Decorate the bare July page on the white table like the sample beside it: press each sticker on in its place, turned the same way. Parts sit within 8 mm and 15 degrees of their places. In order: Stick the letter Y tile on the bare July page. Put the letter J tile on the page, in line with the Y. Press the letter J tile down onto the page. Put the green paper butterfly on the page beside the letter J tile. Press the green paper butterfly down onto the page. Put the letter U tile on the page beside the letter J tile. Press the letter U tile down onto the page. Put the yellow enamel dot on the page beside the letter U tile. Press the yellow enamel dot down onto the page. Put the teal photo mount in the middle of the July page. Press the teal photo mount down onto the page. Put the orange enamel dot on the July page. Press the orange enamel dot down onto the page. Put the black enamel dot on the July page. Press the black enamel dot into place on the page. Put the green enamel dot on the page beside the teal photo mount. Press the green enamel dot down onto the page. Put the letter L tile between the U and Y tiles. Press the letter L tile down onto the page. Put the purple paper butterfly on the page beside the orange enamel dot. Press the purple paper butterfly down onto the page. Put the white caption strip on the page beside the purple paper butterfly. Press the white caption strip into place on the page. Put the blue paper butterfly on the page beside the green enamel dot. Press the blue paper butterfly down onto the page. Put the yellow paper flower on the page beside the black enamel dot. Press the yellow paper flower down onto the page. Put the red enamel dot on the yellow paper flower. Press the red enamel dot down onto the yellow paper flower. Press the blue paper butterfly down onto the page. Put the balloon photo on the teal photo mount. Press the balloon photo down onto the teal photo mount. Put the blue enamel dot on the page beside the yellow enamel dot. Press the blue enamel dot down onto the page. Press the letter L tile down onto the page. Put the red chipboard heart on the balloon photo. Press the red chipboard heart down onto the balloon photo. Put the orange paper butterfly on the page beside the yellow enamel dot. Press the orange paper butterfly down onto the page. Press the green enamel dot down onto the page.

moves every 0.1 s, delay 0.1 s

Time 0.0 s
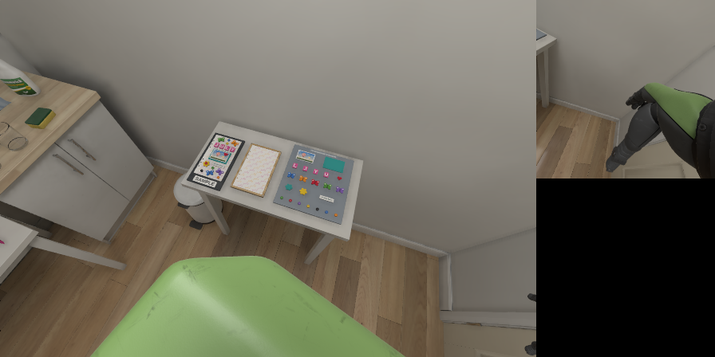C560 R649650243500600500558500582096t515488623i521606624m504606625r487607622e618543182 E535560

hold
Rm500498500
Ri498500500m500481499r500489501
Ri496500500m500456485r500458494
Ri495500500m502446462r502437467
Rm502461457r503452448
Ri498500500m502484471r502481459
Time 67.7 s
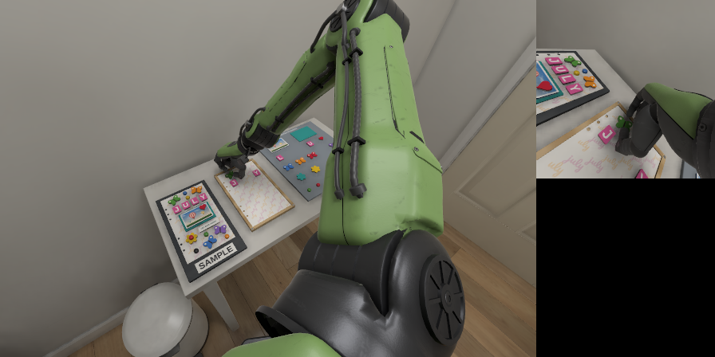C548 R472632373495600497415498553012t517528607i518567607m506543574r490540566e537527347 E449548

hold
hold
R500500500
hold
R500499500
R500494500e501495500
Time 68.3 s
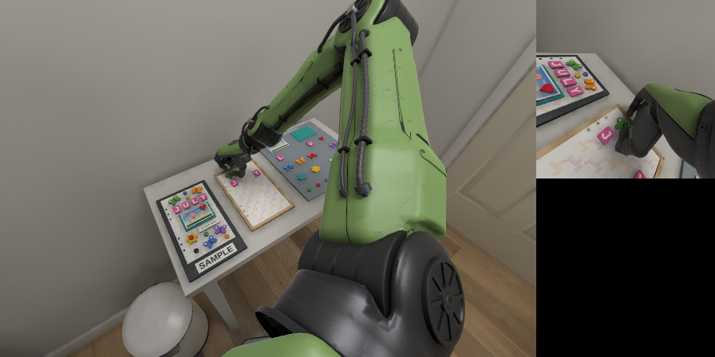C548 R472630373493600497415496552012t517528607i518567607m506543574r490540566e541528346 E449548

R500487500e501488500
R500482500e501483500
R500484499500500500500e501484500
R500490499e501491500
hold
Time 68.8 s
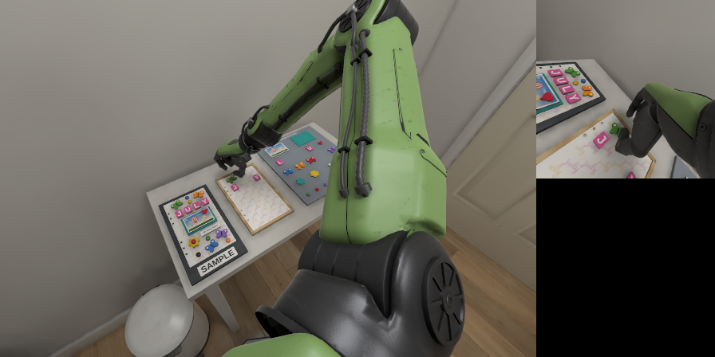C548 R472630373493600497415496552012t517528607i518567607m506543574r490540566e541527346 E449548

hold
hold
R500500500
Rt500499500i500501501
R503500503499500501500t500496499i499503500
R507501507496500502500t500496500
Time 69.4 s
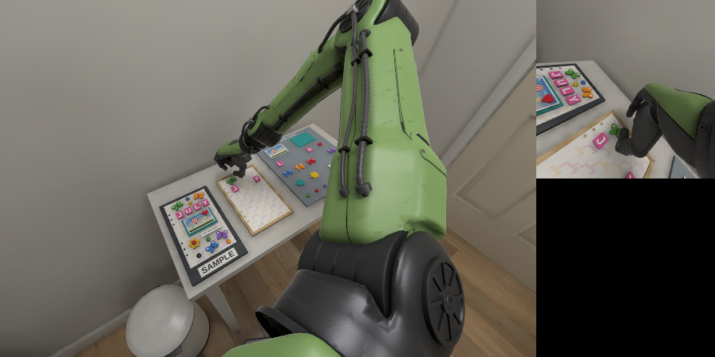C548 R473630373493600496415496552013t517527607i517567608m506543574r490540566e542528346 E449548

R516503513493500503500
R525505521491500504500i500501500
R534505526490501505500
R541505528490503505500
R545505528492504505500
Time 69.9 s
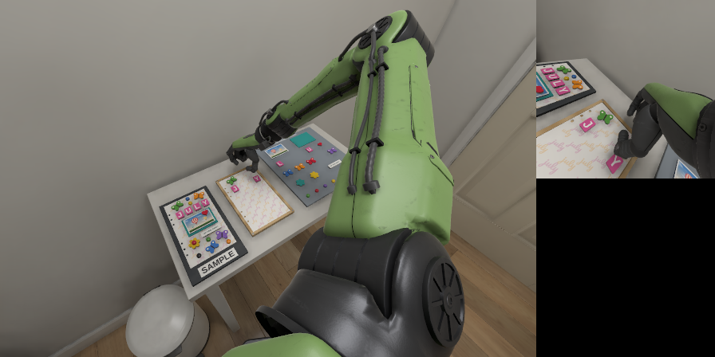C548 R485632383485597482416497554018t517524607i517570608m506543574r490540566e554538345 E449548

R546505526494505503500
R547504525496505502500
R547503524497506501500
R547503522498507500500
R547502521499508499500
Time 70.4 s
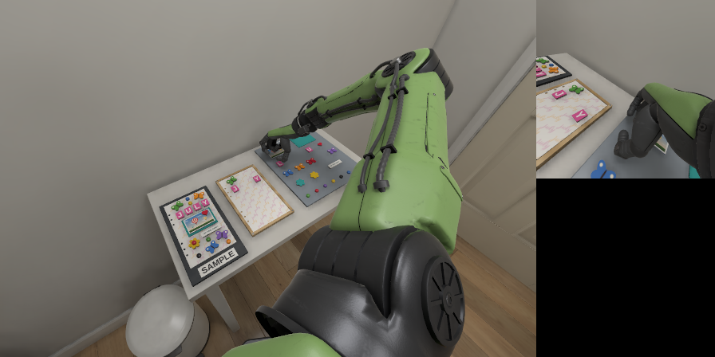C548 R510634396477594474422498562018t517524607i517570608m506543574r490540566e564548342 E449548

R547501521500509498500
R547501521501510497500
R544502518502510497500
R538503515502510496500
R527503511501508496500
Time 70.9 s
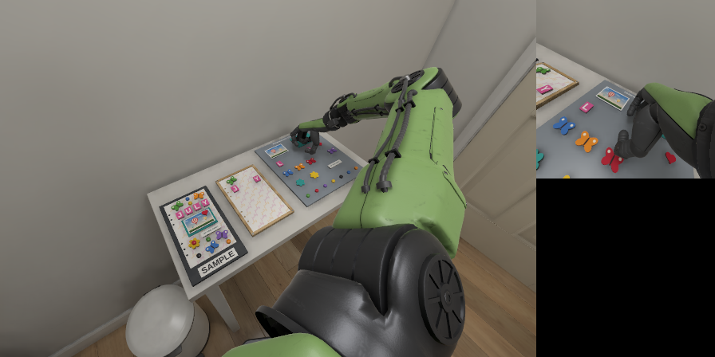C548 R534635406476595479432500574018t517524607i517570608m506543574r490540566e568552340 E449548

R516502508501505497500
R508501505501503498500
R503501502
hold
hold
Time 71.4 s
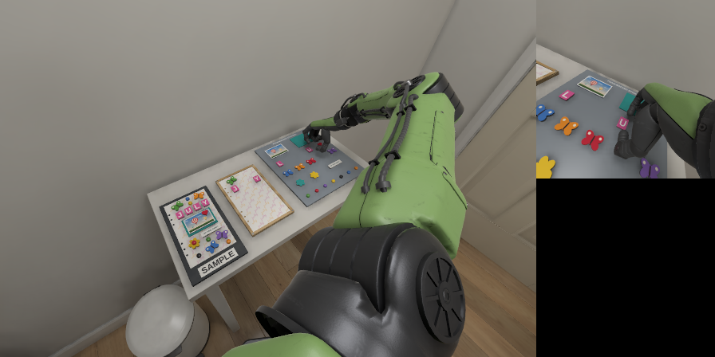C548 R542636410479596482439501580018t517524607i517570608m506543574r490540566e569553339 E449548

R499501501501500499500
R496506504503502497500
R494511506505505495500
R495511504504504496500
R498508501503503497500
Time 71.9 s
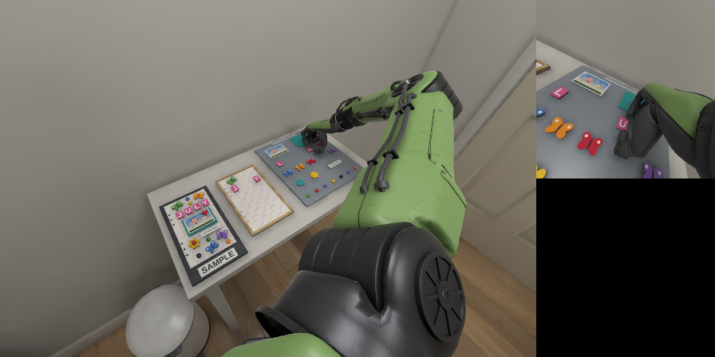C548 R541640412483598488443500582018t517524607i517570608m506543574r490540566e568553339 E449548

R500505500
R500503500501501499500
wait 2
R500500500
Rt500505500i500495500
hold
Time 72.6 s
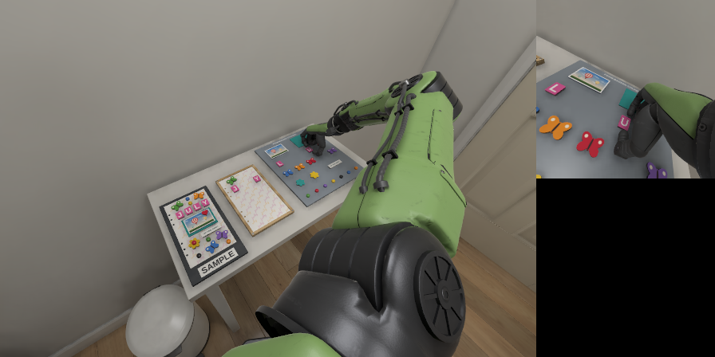C548 R541642412485598490445500583018t517524607i517570608m506543574r490540566e568553339 E449548

Ri500495500
Rt500502500i500495500
Rt500502500i500495500
Rt500499499i500499499
Rt500502498i501496498m500500499r500500498
